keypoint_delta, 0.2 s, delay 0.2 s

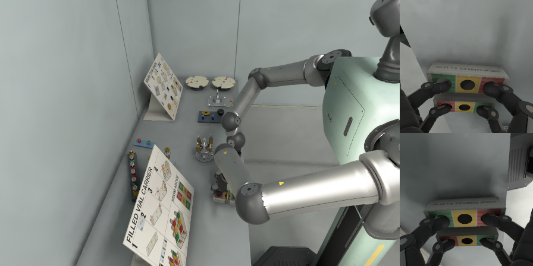R 122 928 798, -6 98 -18, 97 2 -22, 48, tips 0 -34 130, 23 102 130, 0 31 130, -23 102 129. L 108 928 744, 3 98 19, -97 -2 22, 48, tips 0 34 130, 23 -102 129, 0 -32 130, -23 -102 129. Base. Camera 1808, -1 62 79, 100 1 0

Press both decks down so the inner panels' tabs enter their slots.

R497505499499500500508499498t500501501i500500500m500501501r500501499 L498504502508500500499499501t500499501i500500500m500499500r500500500 B500500500
